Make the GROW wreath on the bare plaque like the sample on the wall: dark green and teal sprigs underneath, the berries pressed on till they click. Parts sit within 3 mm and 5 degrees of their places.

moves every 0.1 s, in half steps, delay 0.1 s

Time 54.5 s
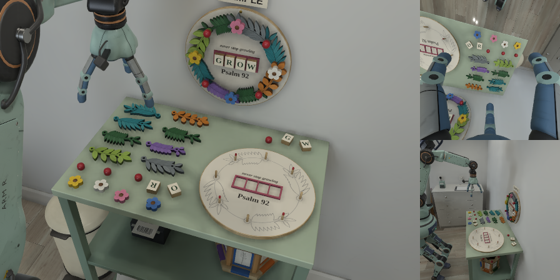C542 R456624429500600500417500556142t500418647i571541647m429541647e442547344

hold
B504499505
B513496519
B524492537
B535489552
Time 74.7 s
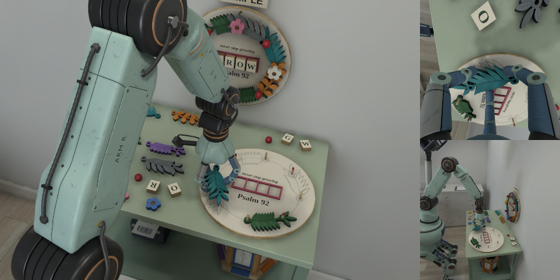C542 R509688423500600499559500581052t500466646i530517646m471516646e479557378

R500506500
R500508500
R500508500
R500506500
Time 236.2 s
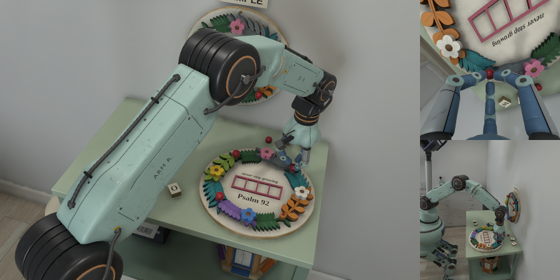C542 R564687439500600500478500598019t500482647i516509646m485509646e507583387

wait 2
Rt500501500
hold
R500506500
R500510500
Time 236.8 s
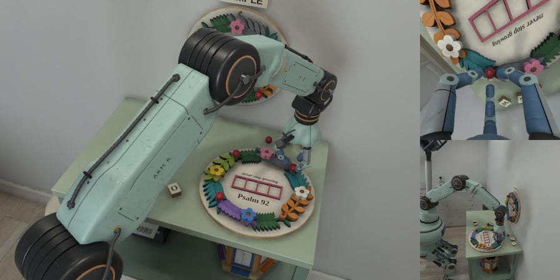C542 R564687439500600500478500598030t500477647i520511647m480512647e507583387

R500514500
R498516499
R498512499
R500508500
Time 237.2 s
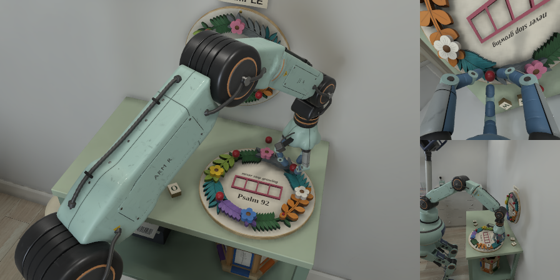C542 R564689439500600500478500598029t500477647i520511647m480512647e508584388

hold
hold
hold
Rt500512500i489494500m510494500
Rt500502500i497499499m503498499
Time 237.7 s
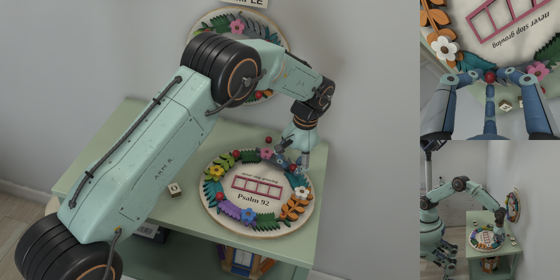C542 R564690439500600500478500598029t500477647i520511647m481512647e508585388

Rt500503500i496498500m504497500
Rt500501499i499499499m501499499
Rt500505499i496498499m504497499
Ri496498499
hold
Rm504498498
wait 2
R500500500
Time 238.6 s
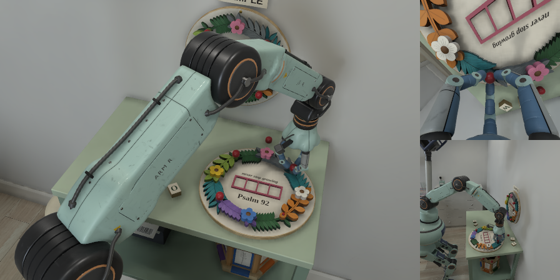C542 R564690439500600500478500598017t500484647i514508647m486509647e508585388

R500496500
R500494500
R500490500
R500490500
R500494500
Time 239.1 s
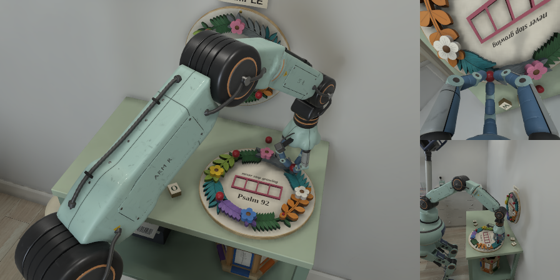C542 R564689439500600500478500598013t500485646i513508646m488507646e508584388

Rm501499500
Ri499499499
Rt500499500i501500500m498501501
Rt500501500i499499500m500499500
Rm500499500
Rm501500500
Ri499499500m501500500
R499494502i499500500
R498480503500498500500t500497500i502501500m498501500
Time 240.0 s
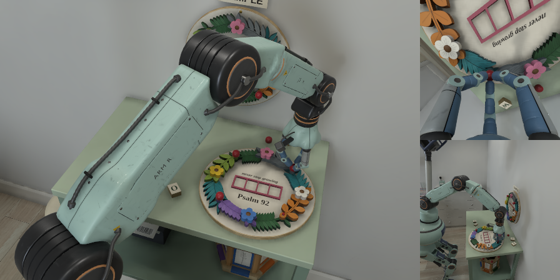C542 R564688439500600500478500598009t500487646i511506646m489506646e507584387

R493470521503492499500t500493501i506504501m494504501
R482474556506476497500t500492501i508505501m492504501
R473488586509464496500
R467506600510458494500
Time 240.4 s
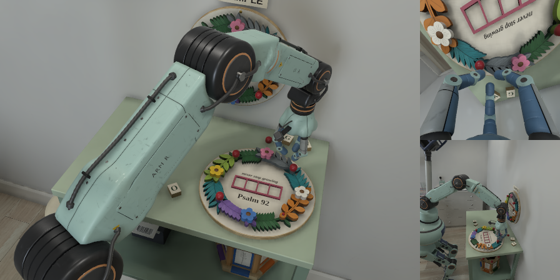C542 R561683447501600503466497594022t500480647i516509647m484509646e505583389

R466518605511456492500m499501500
R469526597511458492500
R474532579508464493500
R483532550507478495500
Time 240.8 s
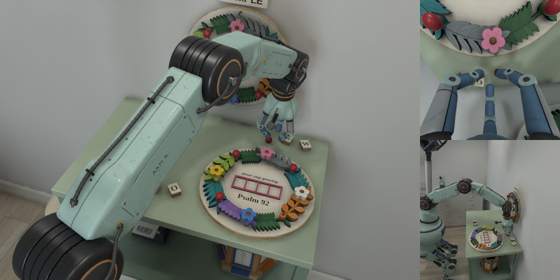C542 R554687469504599511438493578026t500479647i519511647m482510646e502591397

R492526527504488497500
R497514510503496499500
hold
hold
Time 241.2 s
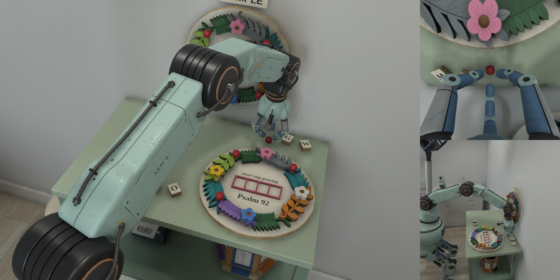C542 R552692475504599514432493573026t500479647i519511647m482511646e502597401

R500512500
R500526500
R499530502
R499526502
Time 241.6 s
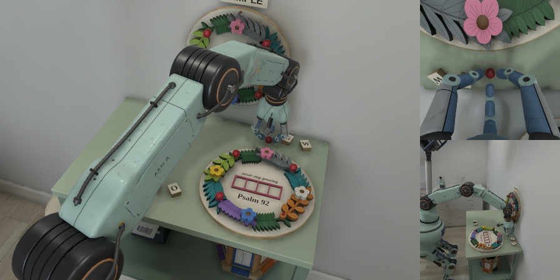C542 R552695474504599514432492573026t500479647i519511647m482511646e502598401

R500516500
hold
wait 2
Rt500505500i496497500m504498500
hold
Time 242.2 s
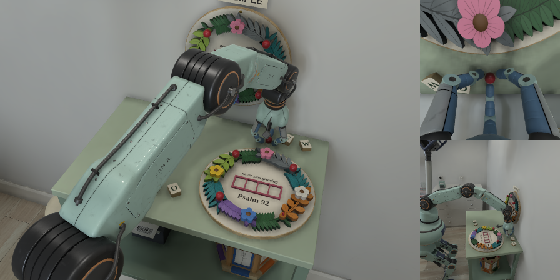C542 R552698475504599514432492573026t500479647i519511647m482511646e503600402

Rt500505500i495497500m504498500
Rt500505500i495497500m504497500
Rt500501499i499499499m501499499
Rt500504498i494497497m506497497
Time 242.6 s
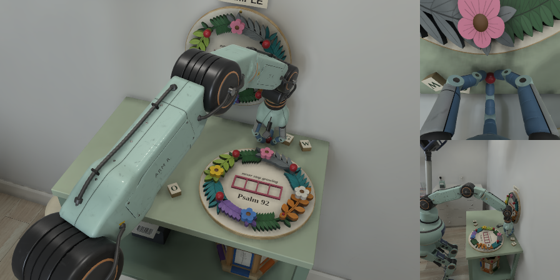C542 R552698475504599514432492573017t500484647i515508647m485509647e503600402

Rt500508496i490494494m510494494
Rt500510495i487493493m512493493
R500490500
R499474497
R499456477
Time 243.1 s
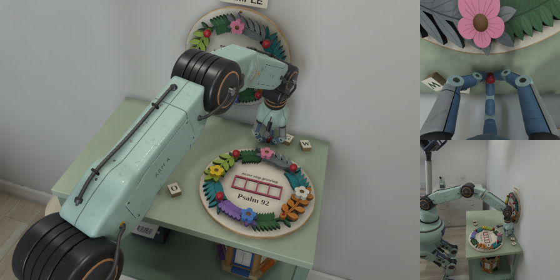C542 R552698475504599514432492573015t500485646i514508646m486508646e502600401

R499446444
R500446415
R499458396
R497470386
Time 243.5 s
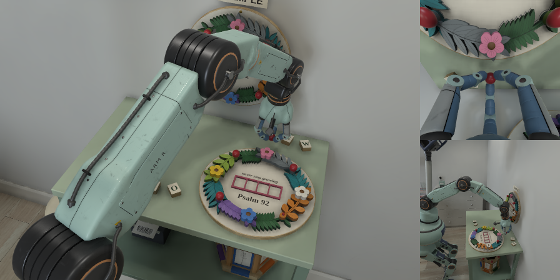C542 R552687464505599515432492573015t500485646i514508646m486508646e500585394

R498478382
R498486382
R498492382
R498496384
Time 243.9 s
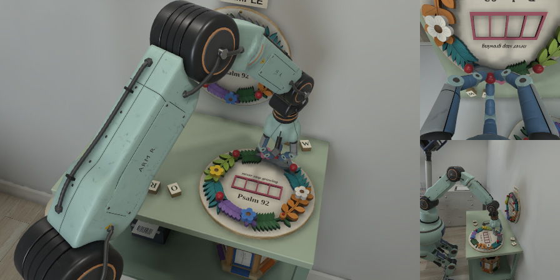C542 R552682438505599515432492573015t500485646i514508646m486508646e497568381

R499500383
R498510384
R499520392
R499526417
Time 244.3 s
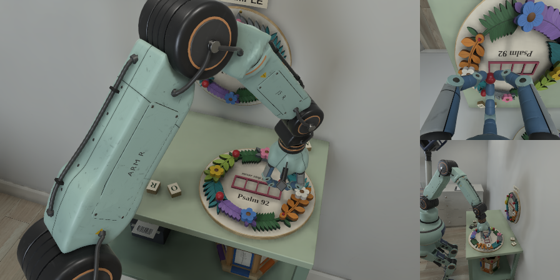C542 R551682412505599515432492573015t500485646i514508646m486508646e495560370

R498532451
R500526479
hold
hold
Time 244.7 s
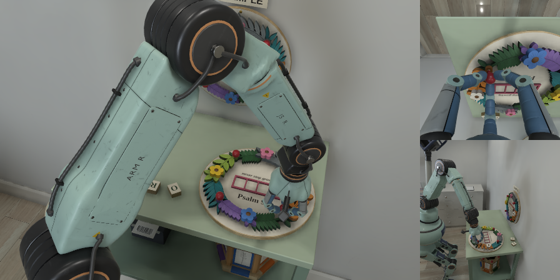C542 R551688400504599515432492573015t500485646i514508646m486508646e497560367

hold
hold
hold
R503500499
R503502499
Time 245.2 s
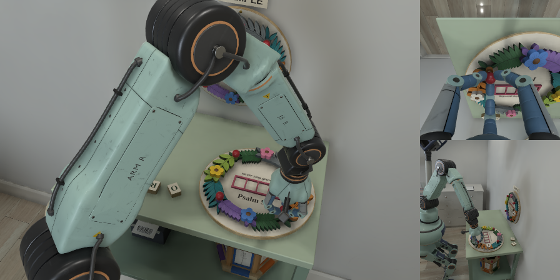C542 R551688400504599514432492573015t500485646i514508646m486508646e498560367

R501506498
R500508500
R500508500
R500508500
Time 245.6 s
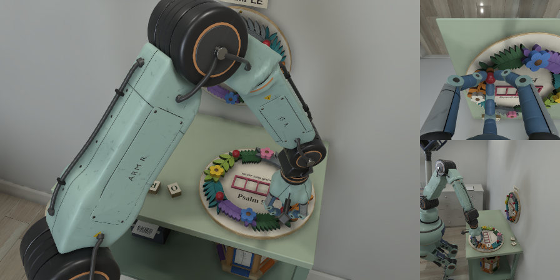C542 R552689400504599514432492573015t500485646i514508646m486508646e498560367

R500508500
hold
hold
Rt500506497i491494495m508495496
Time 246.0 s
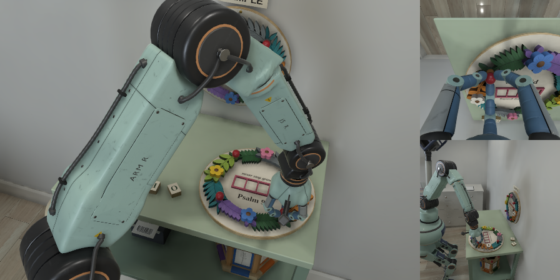C542 R552690400504599514432492573015t500485646i514508646m486508646e499561367

Rt500502499i497498499m503498499
Rt500499500i501501500m499501500
Rt500497500i503502500m497502500
Rt500495500i504503500m496503500
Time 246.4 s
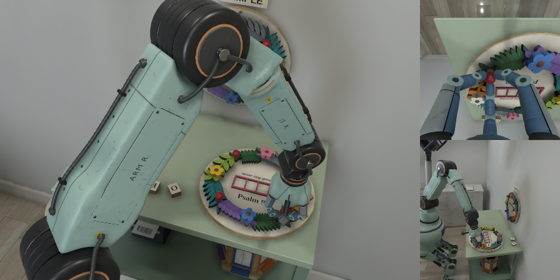C542 R552690400504599514432492573018t500484646i515509647m485509646e499561367

Rt500492500i507504500m493504500
Ri505503500m495503500
hold
hold
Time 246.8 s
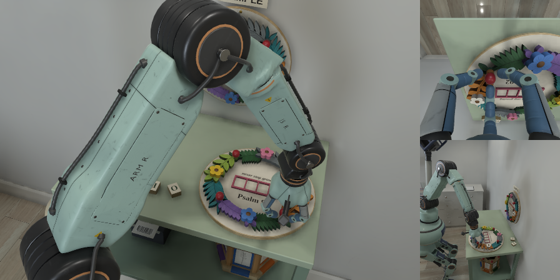C542 R552691400504599514432492573032t500476646i521512646m479512646e499561367

hold
R500498500
R500490500
R500484500498500499500
R499484502492500502500
R501488503485500506500
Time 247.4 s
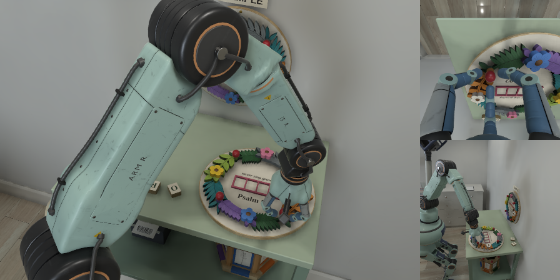C542 R552689400505599514432493573033t500475646i521512646m479513646e498560367

R503488504481500505500
R503490504483500506500
R501494503489500503500
hold
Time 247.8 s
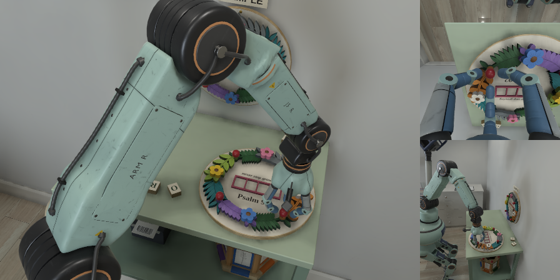C542 R552686400500600502432499574033t500475646i521512646m479513646e498561369

hold
Rt500504500i496498500m503498500
hold
Rt500504500i496498500
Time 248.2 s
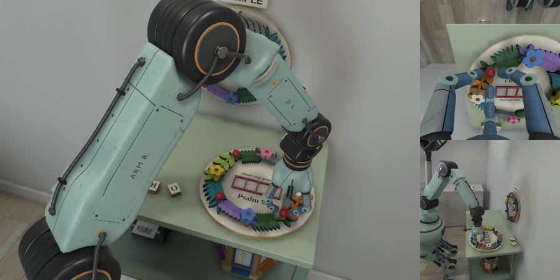C542 R552686400500600500432500574030t500477646i520512646m480512646e498561370

Rt500504500i496498500m503498500
Rt500504500i496498500
Rt500504500i496497500m503498500
Rt500504500i496497500m503498500
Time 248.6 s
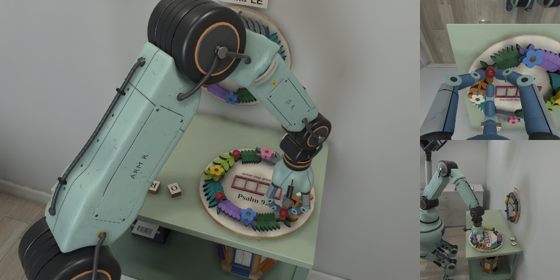C542 R552686400500600500432500574021t500482646i515509646m483510646e498561370

Rt500504500i496497500
Rt500504500i496498500m503498500
Rt500504500i496498500m503498500
Rt500504500i496498500m503498500
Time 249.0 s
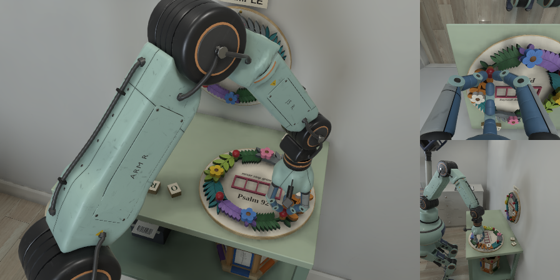C542 R552686400500600500432500574012t500487646i511506647m486508646e498561370

Rt500504500i496497500m503498500
Rt500504500i496497500m503498500
Rt500504501i495497500m503498501
Rt500504500m504498500
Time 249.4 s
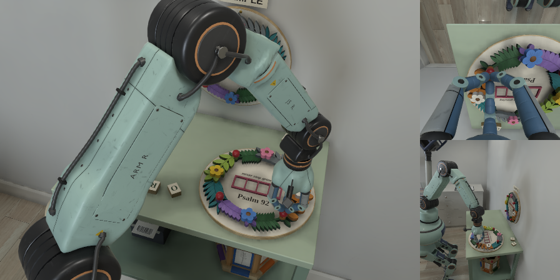C542 R552686400500600500432500574003t500491646i507504647m489506646e498561370

Rt500504500m504498500
Rt500504499m505497500
R500502500m505497500
Rt500504498i495497497m502499498
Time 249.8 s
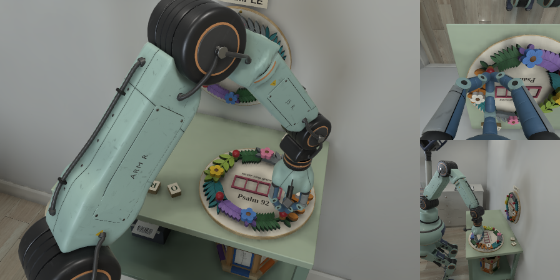C542 R552686400500600500432500574000t500493648i506504648m492505648e498561370

R500506500t500506497i493495496m505497497
R500510500
R500512500t500506497i492494496m505497497
R500518500t500508496i489493494m508495495
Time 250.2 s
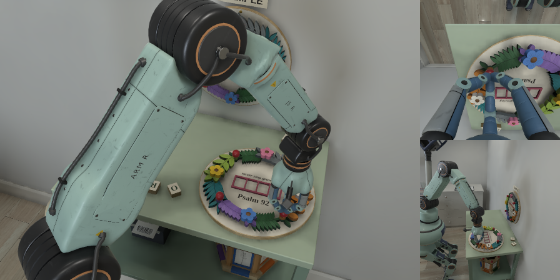C542 R552687400500600500432500574000t500494647i506505648m493505647e498562370

R502522501
R502528501
R502532501
R502534501
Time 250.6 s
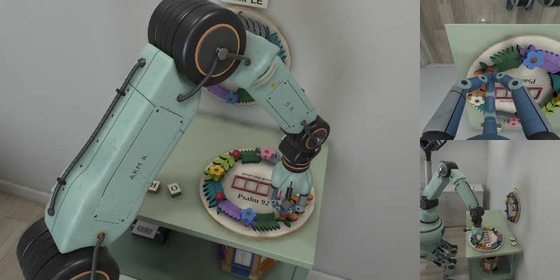C542 R552687400501600500432500574000t500494647i506505648m492505647e499562370

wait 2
R502524501t500505497i491493495m506496496
R500514500t500496499i500499497m499500498
R500506500t500488500i510504499m491505500
R500498500t500485500i514507499m488507500
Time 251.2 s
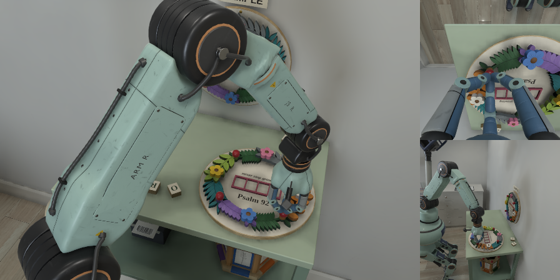C542 R552687400500600500432500574000t500493646i506505647m492505646e499562370

Rt500483501m489506501
R500496500t500491500
Rt500497500
hold
